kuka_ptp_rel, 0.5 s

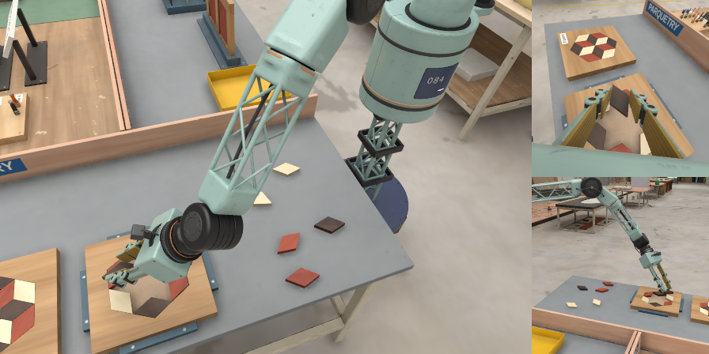R joints 59 77 65 107 -39 -60, 413 -1040 115, -34 -60 -72, -87 49 0, 46. Torso joints 345. Base. Camera 892 -891 928, -60 25 -76, 34 94 5

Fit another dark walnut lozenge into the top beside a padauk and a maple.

PTP_REL {A1 -0.12, A2 2.42, A3 -1.50, A4 -1.03, A5 0.19, A6 1.44}
GRIP(35.9)
